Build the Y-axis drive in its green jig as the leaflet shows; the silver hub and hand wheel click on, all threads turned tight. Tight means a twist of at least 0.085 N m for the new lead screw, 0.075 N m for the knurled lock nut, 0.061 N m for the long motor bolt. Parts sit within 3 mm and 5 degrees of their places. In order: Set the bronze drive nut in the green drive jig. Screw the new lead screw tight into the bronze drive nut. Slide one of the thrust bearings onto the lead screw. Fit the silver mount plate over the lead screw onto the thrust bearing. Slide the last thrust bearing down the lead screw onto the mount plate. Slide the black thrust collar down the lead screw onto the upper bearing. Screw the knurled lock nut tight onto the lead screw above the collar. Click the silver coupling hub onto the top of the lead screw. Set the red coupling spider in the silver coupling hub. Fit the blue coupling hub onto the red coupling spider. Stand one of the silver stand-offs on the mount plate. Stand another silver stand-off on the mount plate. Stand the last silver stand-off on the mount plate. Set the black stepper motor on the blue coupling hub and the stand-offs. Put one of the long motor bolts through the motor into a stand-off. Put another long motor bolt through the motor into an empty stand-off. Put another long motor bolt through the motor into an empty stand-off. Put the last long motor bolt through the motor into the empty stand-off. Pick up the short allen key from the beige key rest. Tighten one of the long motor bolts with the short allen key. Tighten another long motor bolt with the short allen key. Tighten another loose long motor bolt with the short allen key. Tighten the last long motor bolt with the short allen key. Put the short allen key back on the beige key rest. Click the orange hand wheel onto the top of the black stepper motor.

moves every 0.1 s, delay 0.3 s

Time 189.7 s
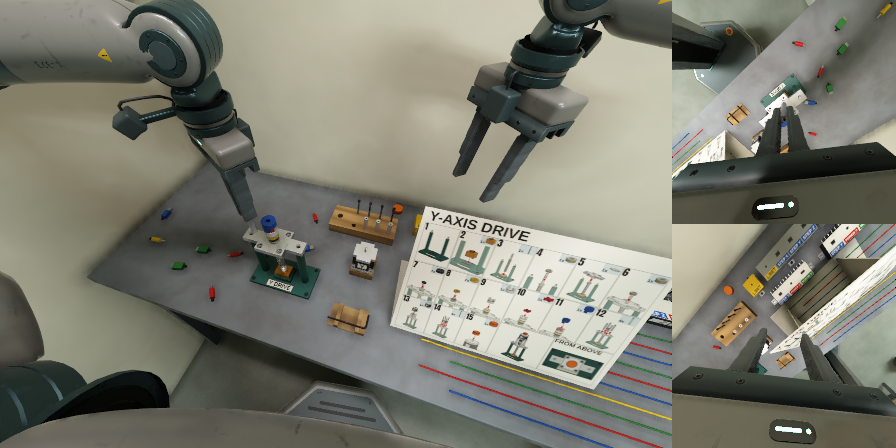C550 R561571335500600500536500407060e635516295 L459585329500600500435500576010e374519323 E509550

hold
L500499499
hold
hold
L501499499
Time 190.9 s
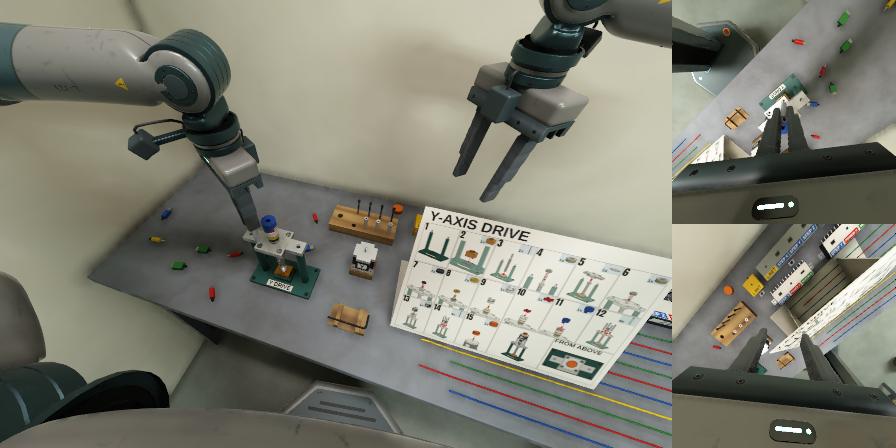C549 R561571335500600500536500407060e635516295 L459590329500600500436500577010e374521324 E509550

L500510499
L500509499
hold
hold
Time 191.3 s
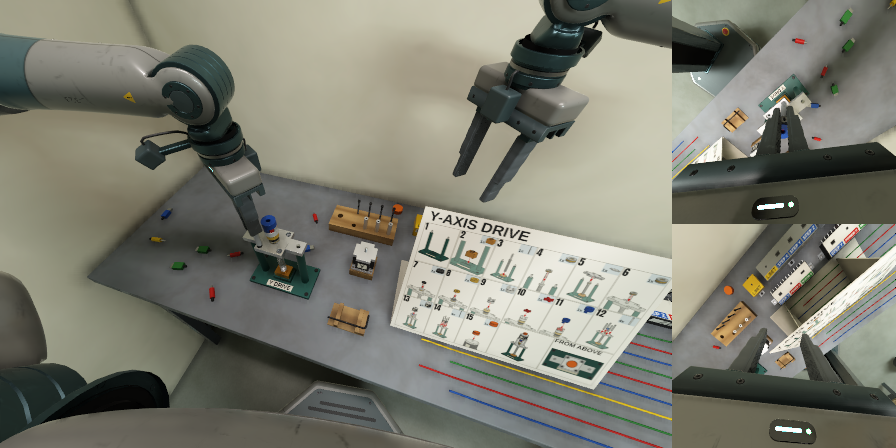C549 R561571335500600500536500407060e635516295 L459594329500600500436500577010e374523324 E509550

hold
hold
L500499499500500500511
hold
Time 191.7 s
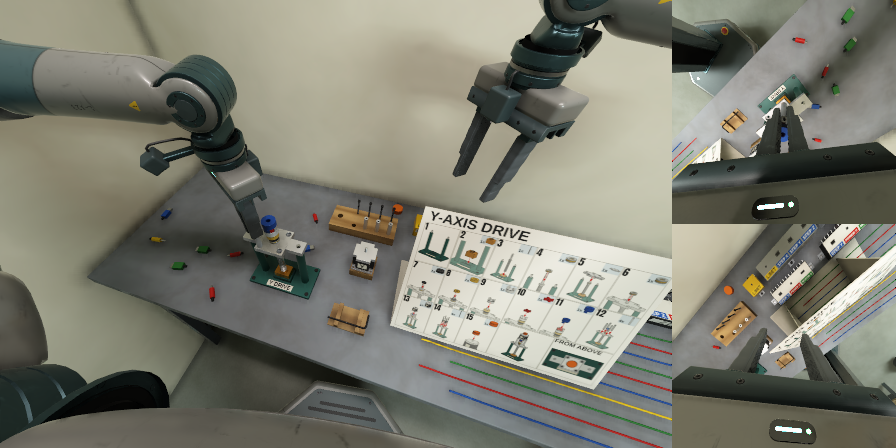C549 R561571335500600500536500407060e635516295 L459596329500600500436500577010e374525325 E509550

hold
hold
L500498499
L500492498
L501483499
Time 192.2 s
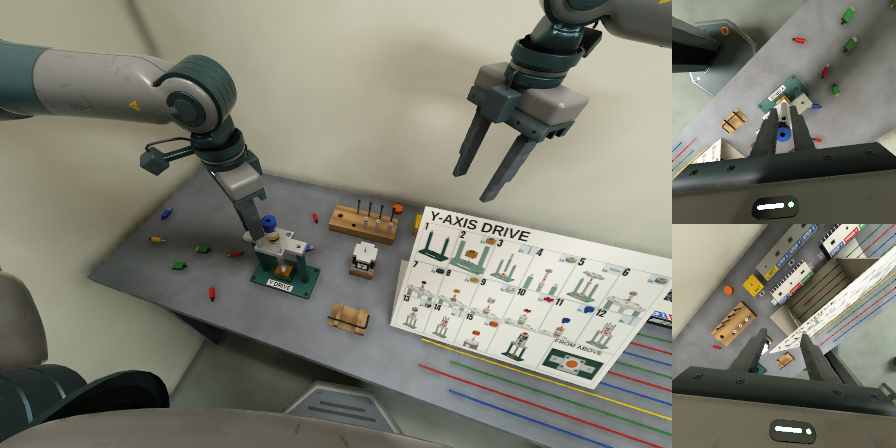C549 R561571335500600500536500407060e635516295 L459596329500600500436500577021e374525325 E509550

L503471500
L508463504500500500505
L521468512500502500500e521479510
L535479521500505500500
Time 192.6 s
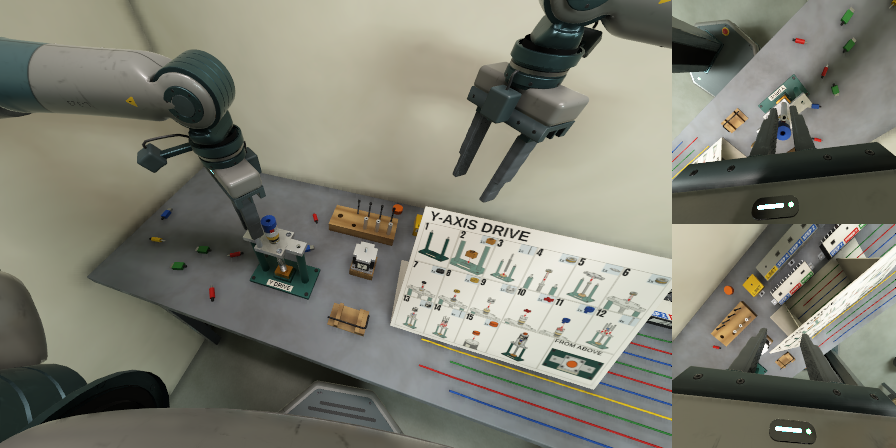C549 R561571335500600500536500407060e635516295 L459594329500600500436500577021e374524324 E509550

L549492530500507500500
L558501535500508500500
L561511537500508500500
L560520536501508500500
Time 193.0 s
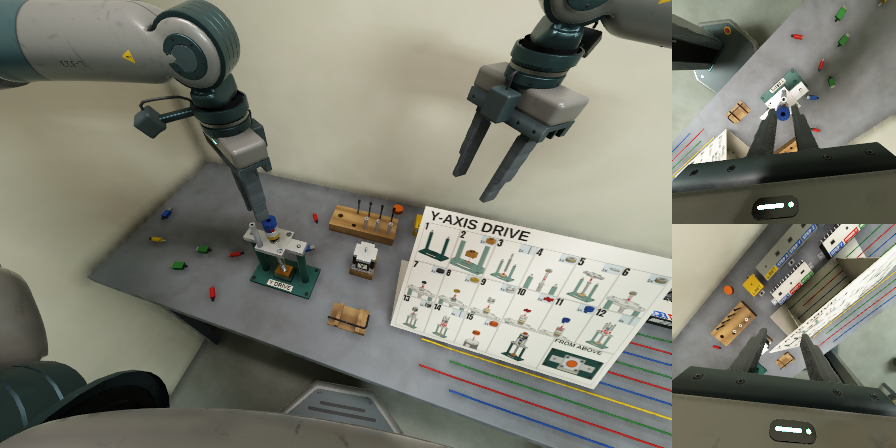C549 R561571335500600500536500407060e636516295 L465584333500600500438500578026e380517327 E509550

L557531534501508499500e559518529
L554539532501508499500e555522525
L551544532501509499500
L550546531501509499500
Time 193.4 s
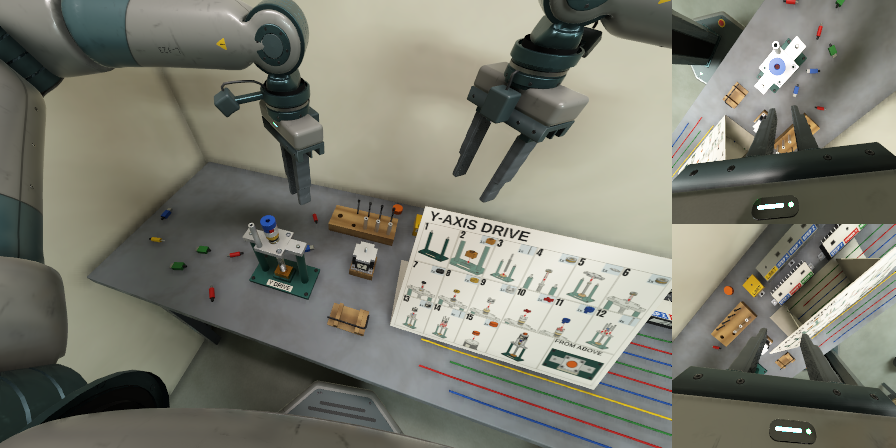C550 R561571335500600500536500407060e635515295 L482585343499600499445501583026e400518339 E509550

L550547531501508499500
L549548530501508499500
L544547527502508499500
L536546522502507499500
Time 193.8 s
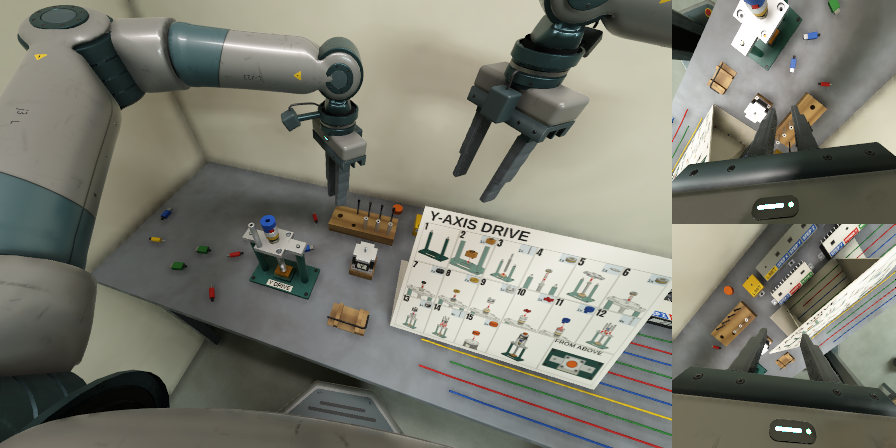C550 R561571335500600500536500407060e635515295 L501598355499600499453501588026e419526347 E509550

L523539514502506499500
L511530508
L503517503501502499500
hold
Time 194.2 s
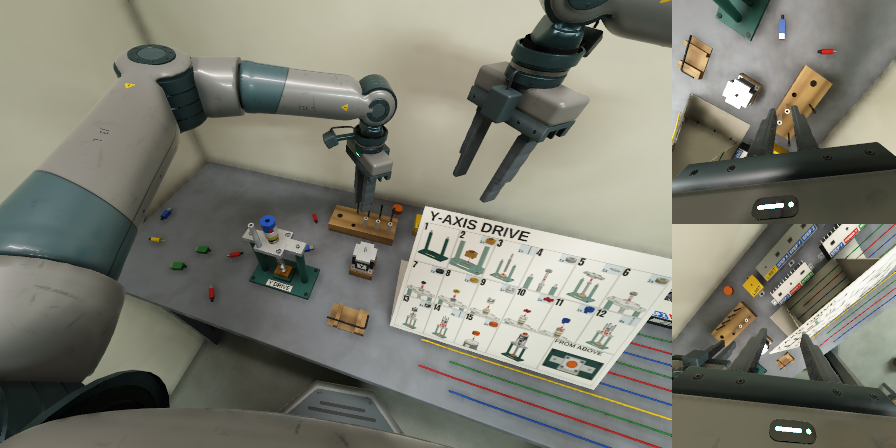C550 R561571335500600500536500407060e635515295 L519616366499600499463501593026e436537350 E509550

hold
hold
hold
hold
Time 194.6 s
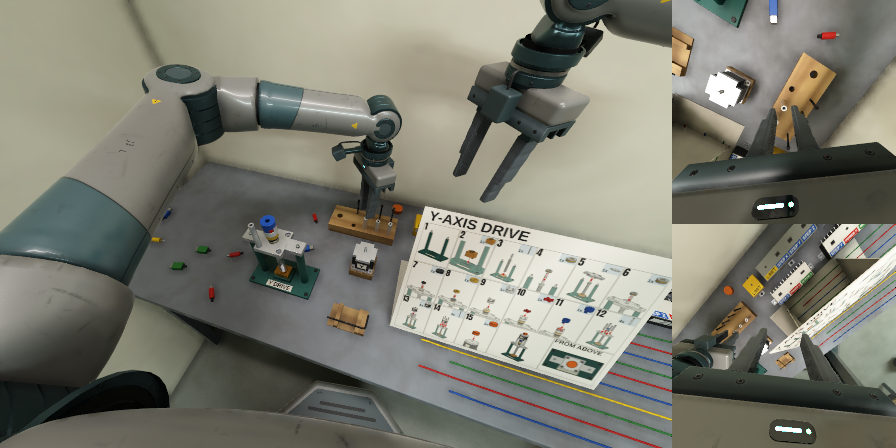C550 R561571335500600500536500407060e635515295 L522624368500600500466500594026e440542351 E509550

hold
L498499499
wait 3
L499506499
L500514499
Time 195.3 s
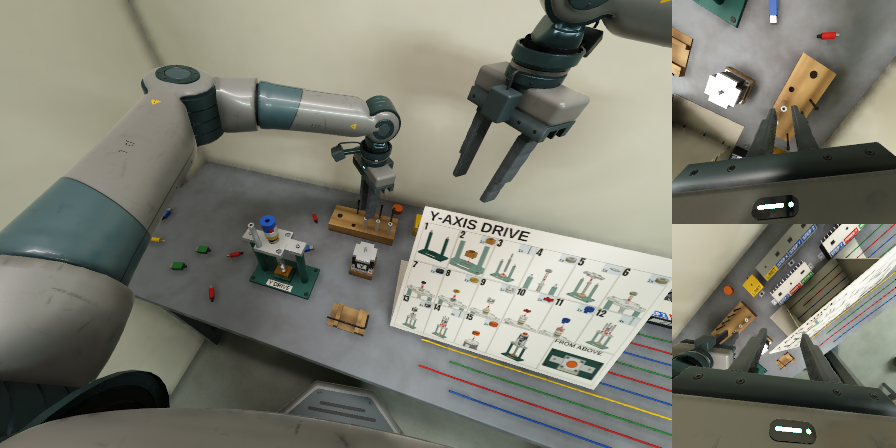C550 R561571335500600500536500407060e635515295 L522625368500600500466500594026e439542351 E509550

L500522499
L499525499
L499525499
L499520499
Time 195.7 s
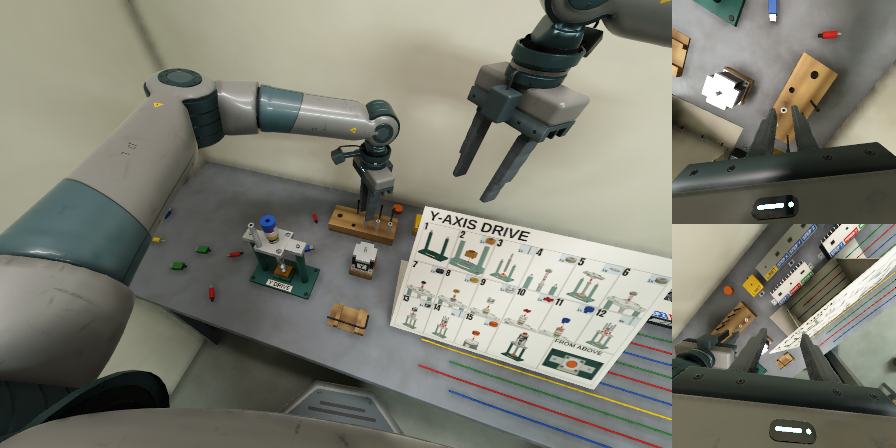C550 R561571335500600500536500407060e635515295 L522627368500600500466500594026e440543351 E509550

L499513499
hold
hold
hold
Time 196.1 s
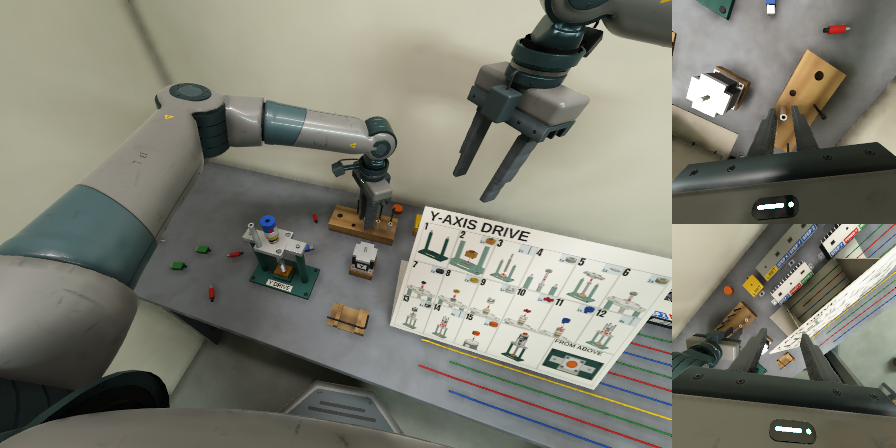C550 R561571335500600500536500407060e635515295 L522635368500600500466500594026e440549351 E509550

L499499499500500500473
hold
hold
hold
hold
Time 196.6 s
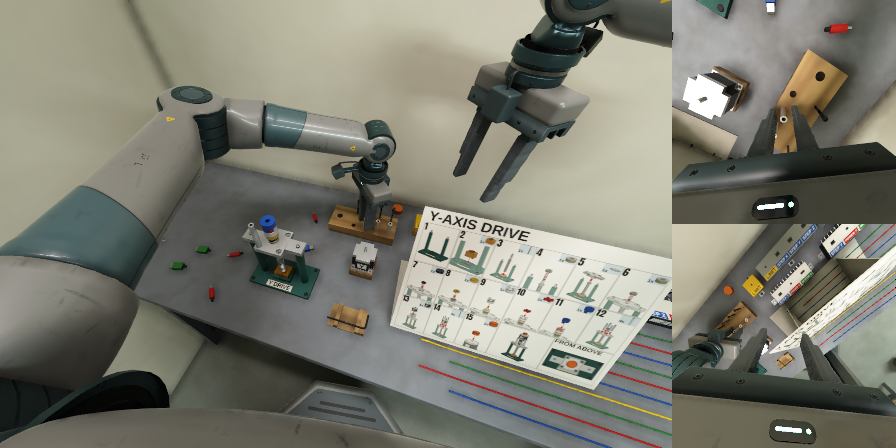C550 R561571335500600500536500407060e635515295 L522637368500600500466500594021e440550351 E509550

hold
Re499502502 L499491499e502493500
L499481499
L499463499
L499449499500502500500
L497436498500510500500
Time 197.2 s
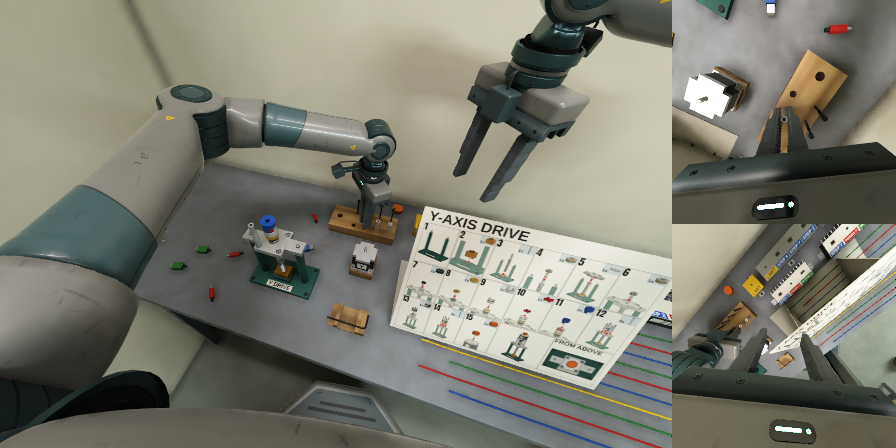C550 R561571335500600500536500407060e635515295 L522636368500600500466500594010e441549351 E509550

L496429496500518500500
L494425494500525500500
L492424493500528500500
L484429486499531500500
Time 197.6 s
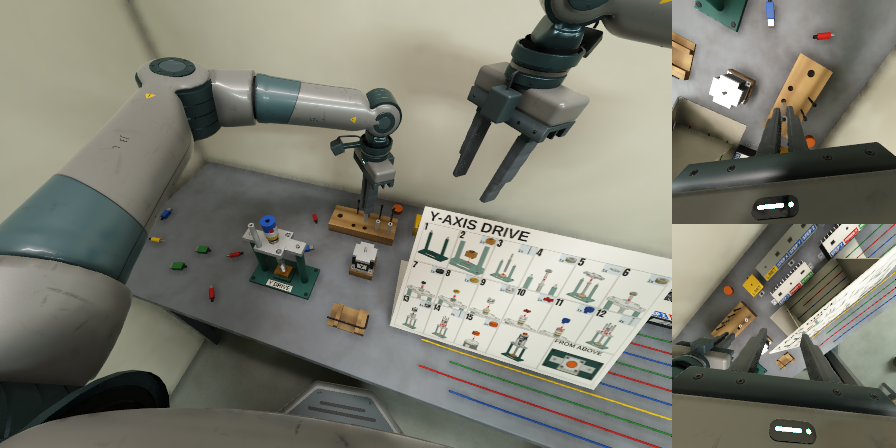C550 R561571335500600500536500407060e635516295 L522618368500600500472500596010e439540351 E509550

L474437478499532501500
L461453467499533501500e463477491
L450470459500532500500e451485489
L443485453499531500500e443494488
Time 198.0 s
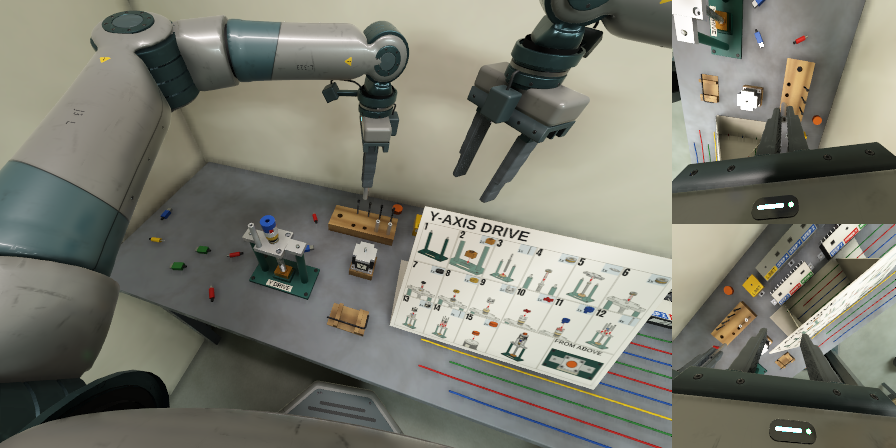C550 R561571335500600500536500407060e635516295 L519596366500600500501500600010e435526349 E509550

L439494450499530500500
L438498449499529501500
L439501449499528501500
L441501450499527501500
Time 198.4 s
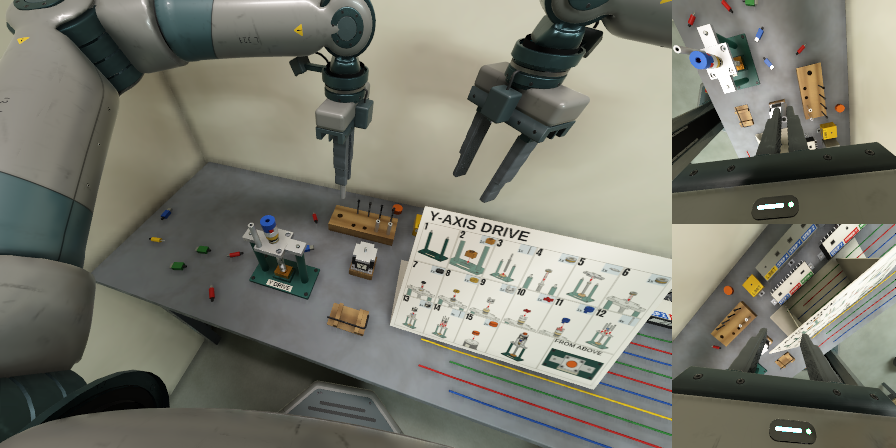C550 R561571335500600500536500407060e635516295 L502583351501600501543499590010e419519345 E509550

L444502453499525501500
L454507461499521501500e458508480
L467513471499516501500
L481518482
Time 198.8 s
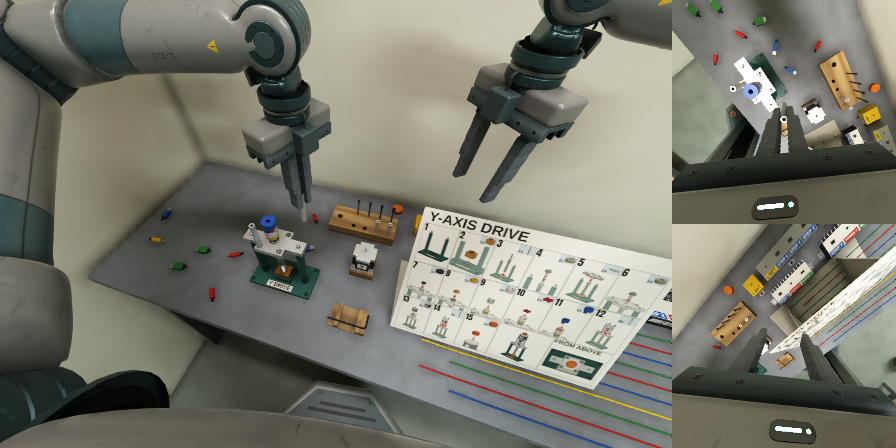C550 R561571335500600500536500407060e635516295 L481583335501600501571499571010e399521339 E509550

L491520491
L497515496499501500500
hold
hold
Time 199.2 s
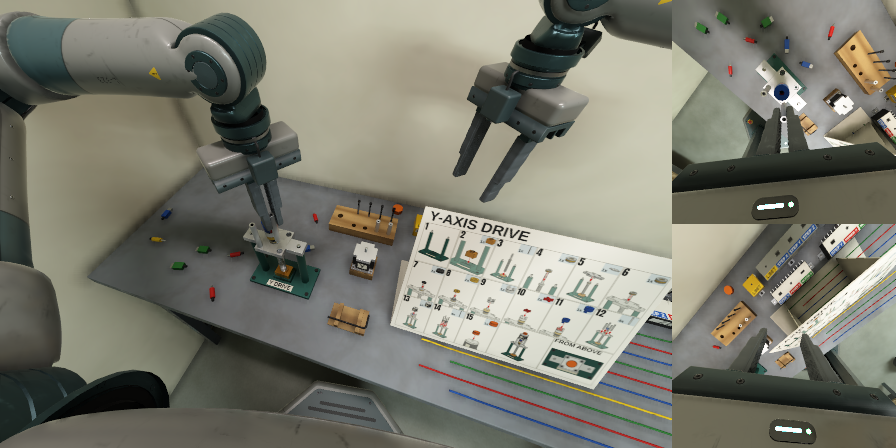C549 R561571335500600500536500407060e635516295 L470587326500600500582500557010e387524334 E509550

hold
hold
hold
hold
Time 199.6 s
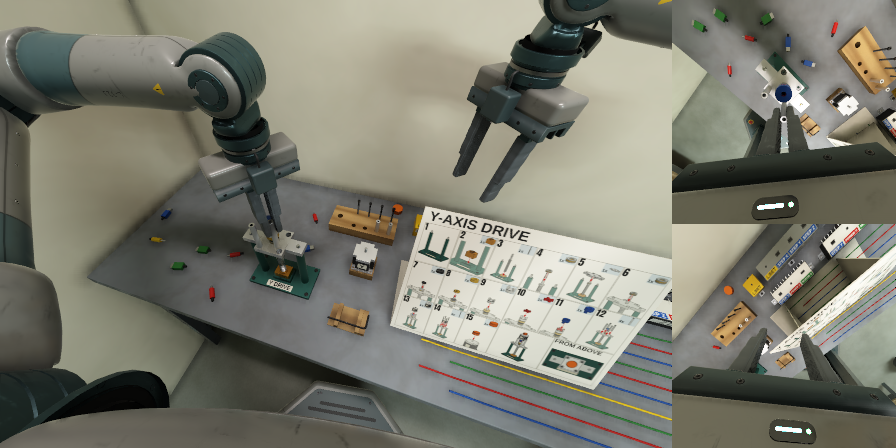C550 R561571335500600500536500407060e635516295 L470590325500600500582500557010e386527333 E509550

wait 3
L501505499
L501510498
L501513498
L500512499501500500500
L500510499
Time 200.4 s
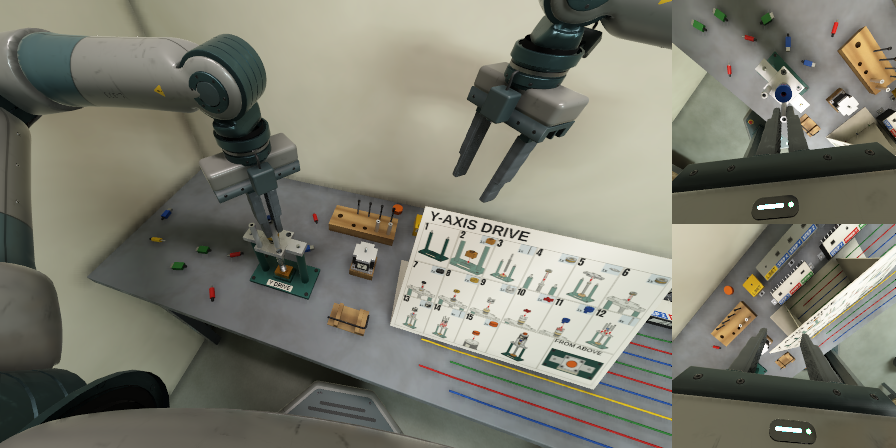C549 R561571335500600500536500407060e635516295 L470591325500600500582500557010e386527334 E509550

L500508499
L500505498
hold
hold
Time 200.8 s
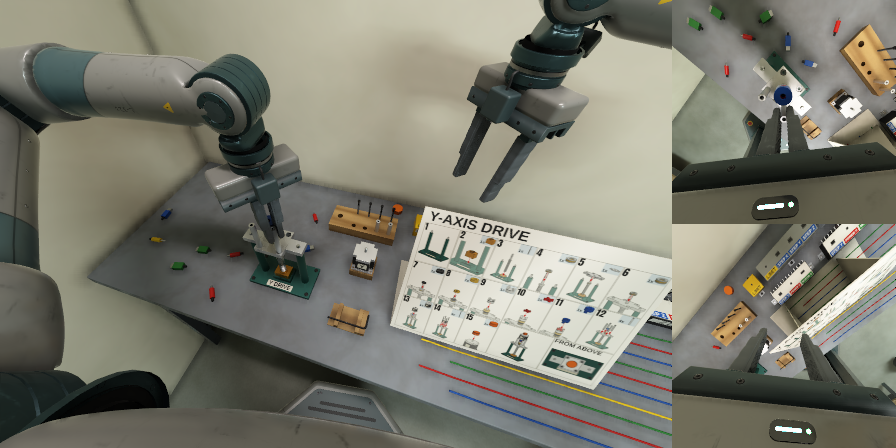C549 R561571335500600500536500407060e635516295 L470595325500600500582500557010e386530334 E509550

hold
hold
hold
hold
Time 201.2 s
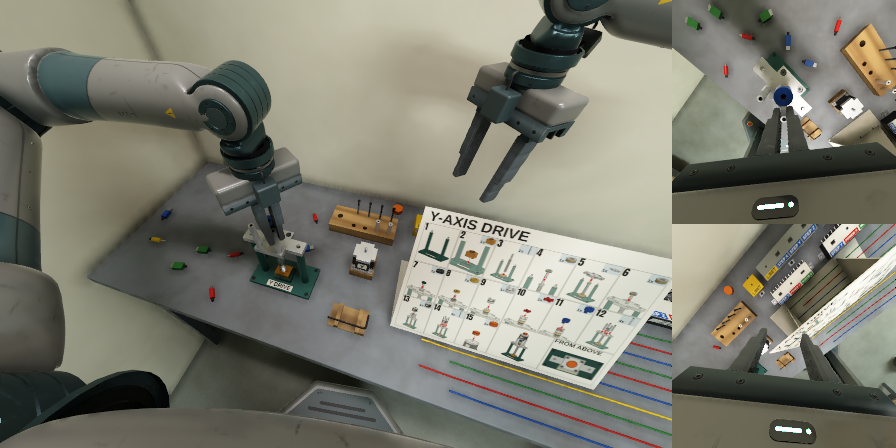C550 R561571335500600500536500407060e635516295 L470596325500600500582500557010e386531334 E509550

hold
R499499493 L500499499500500500511
R498499485 L500498499
R496499470e505495492 L500491499
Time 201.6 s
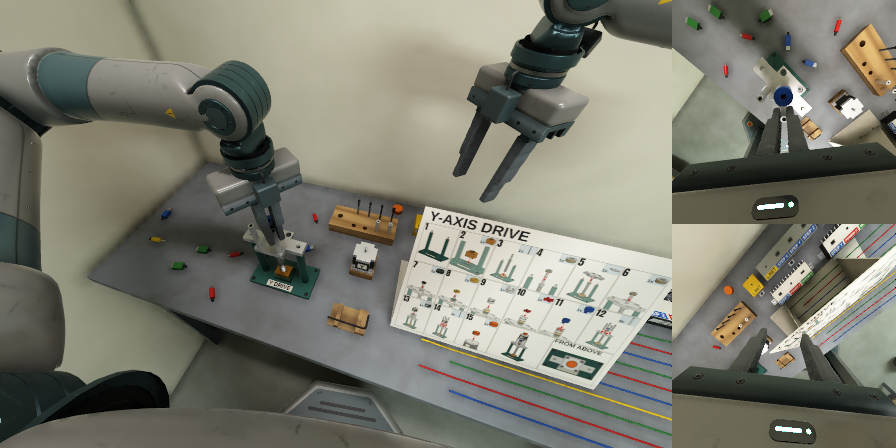C549 R561571335500600500536500407060e635516295 L470596325500600501582500557010e386531334 E509550

R494499457e507494489 L501481499
R492499449e508492487 L502464499
R492499448e507493488 L503451500500499500505
R494499457 L509450505500498500500
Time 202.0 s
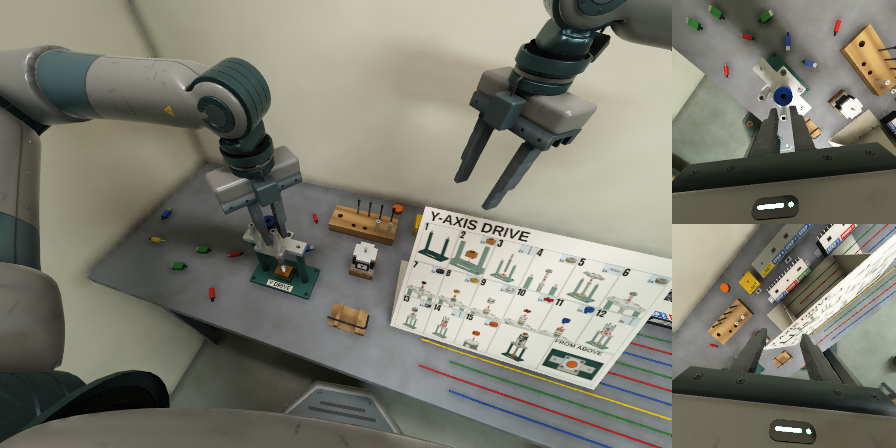C550 R561571331500600500536500407060e636515293 L470596325500600500582500557021e386531334 E509550

R496500469 L519459512500497500500
R498500483 L533475522500496501500e535482514
L547488531500495501500e548488521
L557497537500494500500e557495524
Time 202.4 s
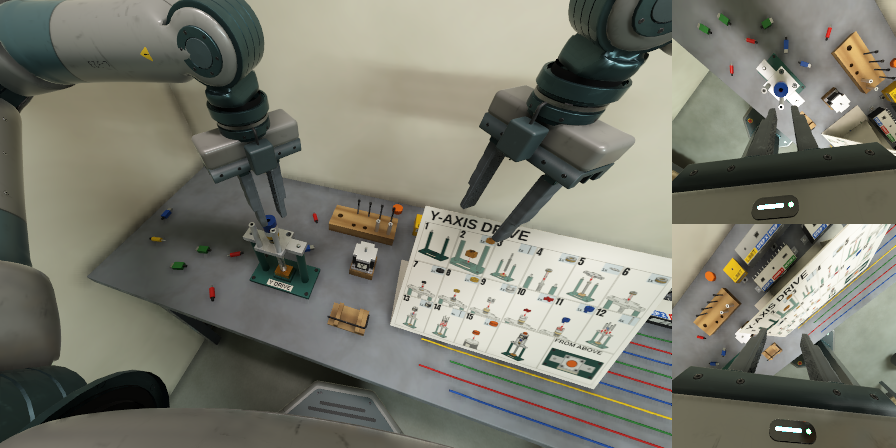C549 R558571313500600501536501407060e639512290 L472580327500600501581500558026e387522334 E509550

L562499540500494500500e560498523
L563500542500494499500e562500520
L564500542501494499500
L564501542501493499500
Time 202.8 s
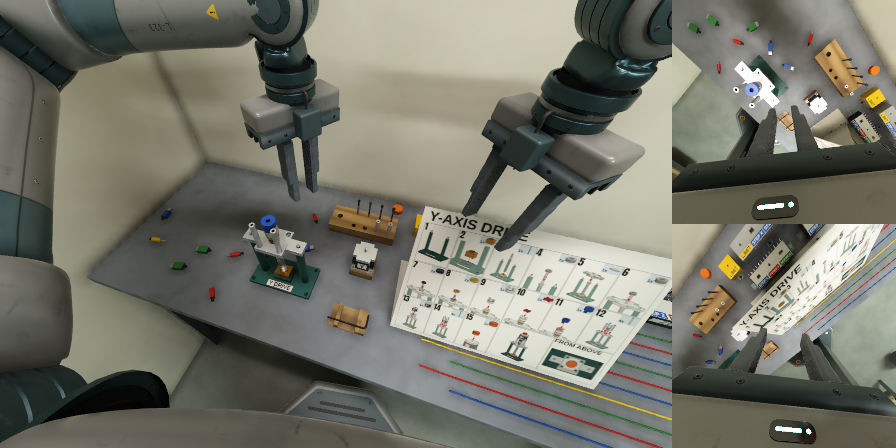C549 R558571310500600500536500407060e639511288 L488575337499600500578501563026e402517339 E509550

L563504542502493499500
R499499499 L559514540502493499500
L553528536502493499500
L539547526501493499500
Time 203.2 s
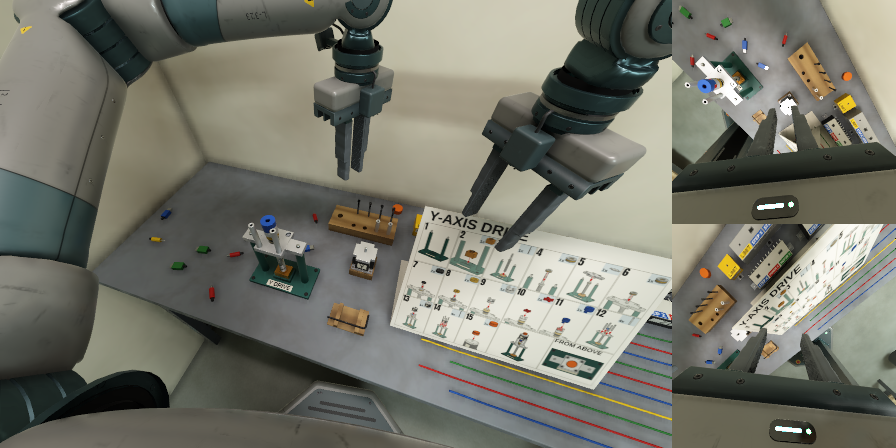C549 R558571310500600500536500407060e639511288 L510575352499600499573501569026e424516345 E509550

L525562517501493499500
L513572510501493499500
L506576505501493499500e506541506
L503574502501494499500e506542505
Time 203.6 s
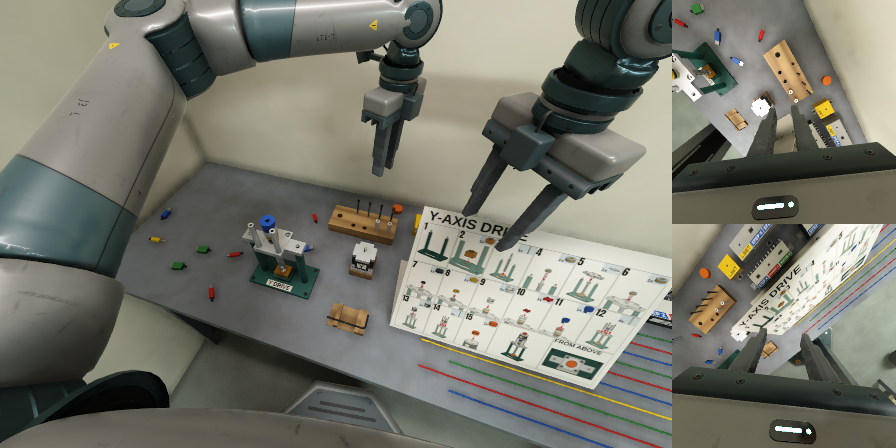C549 R557571310500600500536500407060e638511288 L527586363499600499567501575026e443522348 E509550

L501568501501495500500e504539503
L500553500501496500500e505534502
L500537500e502524501
L499519499501498499500e501512500
